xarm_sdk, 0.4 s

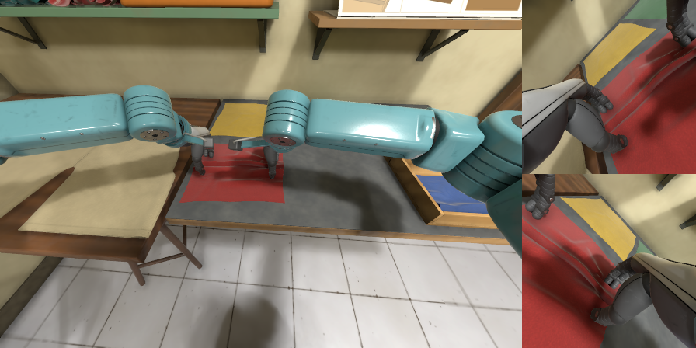R 619 1 15, 0 0 -100, 100 1 0, 50, tips 15 13 124, 21 78 125, 4 79 125. L 621 187 15, 1 0 -100, -100 -1 -1, 56, tips 15 -12 124, 21 -81 126, 4 -84 125. Base. Head 4 46. Camera 260 6 352, 69 5 -72, 7 -100 0
right.set_servo_cartesian([618.8, 0.5, 14.6, 179.8, 0.1, 90.3])
right.set_gripper_position(445)
right.move_thumb(15.0, 13.4, 124.1)
right.move_index(20.9, 78.2, 125.3)
right.move_middle(4.4, 79.1, 124.9)
left.set_servo_cartesian([620.7, 186.7, 14.8, -179.6, -0.1, -89.5])
left.set_gripper_position(492)
left.move_thumb(15.3, -11.7, 123.9)
left.move_index(20.6, -80.9, 125.8)
left.move_middle(4.0, -83.6, 125.0)
base.move(0.0, 0.0, 0.0)
head.move(4.1, 46.1)

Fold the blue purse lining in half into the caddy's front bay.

right.set_servo_cartesian([619.0, -0.5, 12.6, 179.3, 0.1, 90.3])
right.set_gripper_position(554)
right.move_thumb(15.0, 5.4, 125.1)
right.move_index(20.9, 87.2, 126.3)
right.move_middle(4.4, 87.1, 125.9)
left.set_servo_cartesian([620.8, 187.0, 13.7, -179.0, -0.1, -90.0])
left.set_gripper_position(580)
left.move_thumb(15.3, -4.7, 124.8)
left.move_index(21.1, -88.0, 125.7)
left.move_middle(4.1, -89.0, 125.0)
head.move(4.0, 46.1)
